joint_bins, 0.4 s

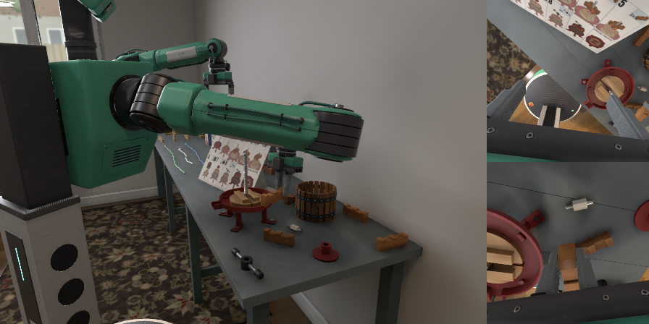R joints 57 75 -69 118 84 -88 56, 435 -396 144, -14 4 -99, -25 -97 0, 21. L joints 106 11 -88 83 -75 97 -106, 577 -42 410, 0 0 -100, 0 -100 0, 110. Torso joints 636. Base. Camera -437 -819 512, 81 53 -27, 54 -84 -3

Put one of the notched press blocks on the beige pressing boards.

145 79 135 95 127 104 173 0 128 128 128 128 128 128 128 255 128 128 128 128
